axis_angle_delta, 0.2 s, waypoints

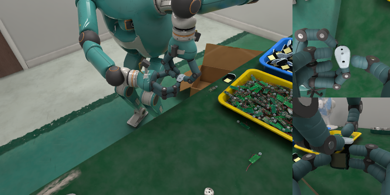R 410 438 127, -28 96 -1, 96 28 -1, 25, tips 0 -23 129, 12 19 131, -12 18 131. L 410 435 149, -2 -2 -100, 26 97 -3, 26, tips 0 23 129, 12 -21 131, -12 -21 130. Camera 889 628 545, -60 -42 -68, -51 86 -8

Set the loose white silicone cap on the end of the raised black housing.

right position: 0.0 0.0 0.0; gripper: 1.0; thumb: 0.0 0.4 -0.1; index: 0.0 -0.2 0.0; middle: 0.0 -0.4 -0.3
left position: 0.1 -0.2 0.5; gripper: 2.6; thumb: 0.0 0.0 0.0; index: 0.0 0.0 0.0
